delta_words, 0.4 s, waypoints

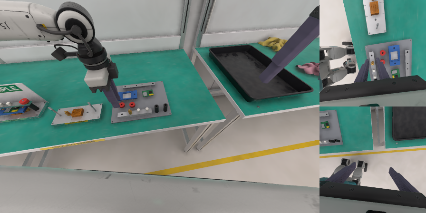R 317 158 198, 0 100 0, 100 0 -6, 128. L -176 337 272, -1 100 0, -16 0 99, 28. Base. Camera 443, 0 81 59, 100 0 0

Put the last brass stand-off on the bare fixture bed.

R right 0 tipaway 0 L right 37 down 39 away 1 tipright 1 B500500500
